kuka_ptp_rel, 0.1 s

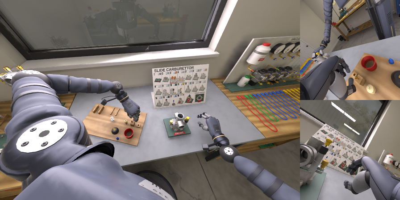R joints 47 43 -86 99 -61 -25 129, 566 -48 73, 50 51 -70, 63 34 70, 23, tips 15 28 124, 24 66 125, 6 66 126, -10 40 66, -21 39 60. L joints 77 82 -107 108 130 -58 -98, 343 313 74, -2 -12 -99, 16 98 -12, 7, tips 18 -31 107, 18 -63 108, 6 -43 74, -10 -40 66, -21 -39 59. Torso joints 722. Base. Head 32 48. Camera 117 42 631, 56 36 -74, 54 -84 0

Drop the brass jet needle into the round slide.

L: PTP_REL {A1 -0.75, A2 0.21, A3 -0.30, A4 0.07, A5 -0.04, A6 0.66, A7 -0.80}
L: GRIP(7.6)
